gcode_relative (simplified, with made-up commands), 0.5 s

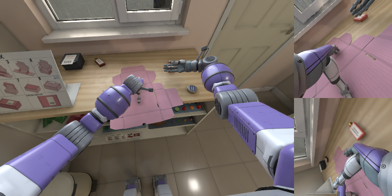R 634 -190 994, 8 99 7, 67 0 -74, 96, tips 15 -12 123, 21 106 124, 4 106 125, -13 107 122. L 547 -10 859, 5 -1 -100, -99 14 -5, 96, tips 13 37 105, 21 -129 107, 5 -127 112, -13 -131 105. Base. Head -6 54. Camera 113 -8 1391, 58 -6 -81, -10 -99 0

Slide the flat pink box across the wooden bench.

T2 G91 G1 X2.3 Y-7.1 Z0.2 A-0.3 B0.1 C-4.9 S96.0
T2 M100 (thumb) 1.4 -0.1 0.2
T2 M100 (middle) 0.0 -1.8 -1.6
